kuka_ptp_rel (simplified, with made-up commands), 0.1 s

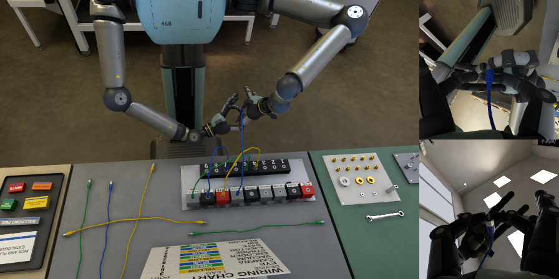R joints 45 7 -118 70 40 49 -10, 302 242 233, -28 90 32, -89 -37 27, 6, tips 0 -13 127, 23 78 145, 0 11 129, -23 78 145. L joints 97 58 -120 117 -66 30 -54, 309 226 243, -51 -34 -79, 83 -43 -35, 32, tips 0 26 129, 23 -101 131, 0 -24 131, -23 -103 129. Torso joints 846. Base. Camera 979 -16 1049, -55 10 -83, 10 99 5

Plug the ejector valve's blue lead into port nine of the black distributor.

R: GRIP(0.0)
L: GRIP(30.0)
L: SET_thumb({thumb_x 0.0, thumb_y -1.6, thumb_z -0.1})
L: SET_middle({middle_x 0.0, middle_y 2.1, middle_z 0.1})
